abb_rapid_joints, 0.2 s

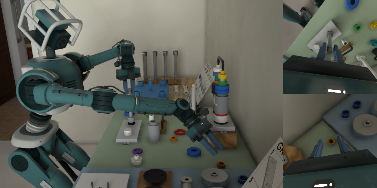R joints 90 23 -109 51 -127 56 79, 746 -302 66, 64 -39 -66, -51 -86 1, 46. L joints 106 28 -86 110 -73 95 -153, 376 60 186, 0 0 -100, 83 55 0, 24. Torso joints 287. Base. Camera 577 -1297 596, -10 95 -29, 99 9 -5
T_ROB_R: MoveAbsJ [90.0,22.8,-109.0,50.6,-127.0,56.3,78.6], vmax, fine, tool0;
T_ROB_R: g_MoveTo 46.3;
T_ROB_L: MoveAbsJ [105.5,27.6,-86.2,110.0,-73.3,95.3,-152.8], vmax, fine, tool0;
T_ROB_L: g_MoveTo 23.9;
Set_torso [287.5];
Set_base [0.0,0.0,0.0];

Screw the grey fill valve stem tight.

T_ROB_L: MoveAbsJ [107.0,27.9,-88.0,109.8,-72.5,94.0,-127.3], vmax, fine, tool0;
Set_base [-0.2,0.1,0.0];
